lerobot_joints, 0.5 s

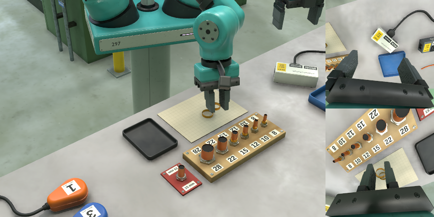R joints -22 54 80 -35 44 -135, 760 -17 85, 25 1 -97, 0 -100 -1, 23. L joints -9 26 103 -24 57 23, 598 259 192, 0 0 -100, 0 100 0, 94. Camera 1524 -361 729, -76 21 -62, 26 97 0
{"right_j1.pos": -22.0, "right_j2.pos": 54.4, "right_j3.pos": 80.3, "right_j4.pos": -34.8, "right_j5.pos": 44.1, "right_j6.pos": -135.2, "right_grip.pos": 25, "left_j1.pos": -9.4, "left_j2.pos": 26.1, "left_j3.pos": 102.6, "left_j4.pos": -23.8, "left_j5.pos": 57.0, "left_j6.pos": 23.4, "left_grip.pos": 100}

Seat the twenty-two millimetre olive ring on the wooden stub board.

{"right_j1.pos": -18.7, "right_j2.pos": 66.9, "right_j3.pos": 51.5, "right_j4.pos": -28.5, "right_j5.pos": 56.4, "right_j6.pos": -148.8, "right_grip.pos": 0, "left_j1.pos": -9.3, "left_j2.pos": 26.1, "left_j3.pos": 102.5, "left_j4.pos": -23.8, "left_j5.pos": 57.1, "left_j6.pos": 23.4, "left_grip.pos": 100}
